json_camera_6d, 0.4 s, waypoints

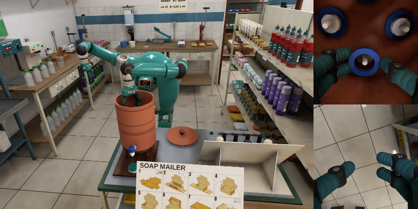R -508 -167 1536, 4 88 47, 92 15 -36, 28, tips 0 -23 145, 12 22 146, -12 22 147. L -144 24 1171, 3 88 47, -79 31 -53, 35, tips 0 26 145, 12 -26 147, -12 -27 146. Base. Camera 1666, -4 -88 -47
{"right": {"position": [-0.508, -0.167, 1.536], "rotation": [0.382, -0.452, 0.806, 0.923, 0.146, -0.355], "gripper": 0.028, "thumb": [0.000, -0.023, 0.145], "index": [0.012, 0.022, 0.146], "middle": [-0.012, 0.022, 0.147]}, "left": {"position": [-0.144, 0.024, 1.171], "rotation": [0.608, 0.355, -0.710, -0.793, 0.305, -0.527], "gripper": 0.035, "thumb": [0.000, 0.026, 0.145], "index": [0.012, -0.026, 0.147], "middle": [-0.012, -0.027, 0.146]}, "base": [0.000, 0.000, 0.000]}

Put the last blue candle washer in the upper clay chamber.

{"right": {"position": [-0.508, -0.168, 1.536], "rotation": [0.382, -0.451, 0.807, 0.923, 0.146, -0.355], "gripper": 0.028, "thumb": [0.000, -0.023, 0.145], "index": [0.012, 0.022, 0.146], "middle": [-0.012, 0.022, 0.147]}, "left": {"position": [-0.145, 0.032, 1.177], "rotation": [0.608, 0.355, -0.710, -0.793, 0.305, -0.527], "gripper": 0.021, "thumb": [0.000, 0.020, 0.144], "index": [0.012, -0.024, 0.146], "middle": [-0.012, -0.021, 0.145]}, "base": [0.000, 0.000, 0.000]}
